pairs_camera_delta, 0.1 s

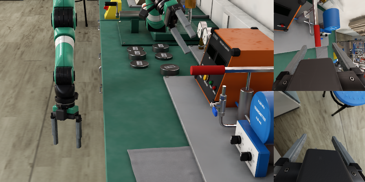R -246 183 1471, -1 96 28, -94 -10 32, 80. L 158 -149 1268, 43 82 -37, 8 -44 -89, 80. Camera 1419, 2 -91 -41

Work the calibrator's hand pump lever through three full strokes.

done
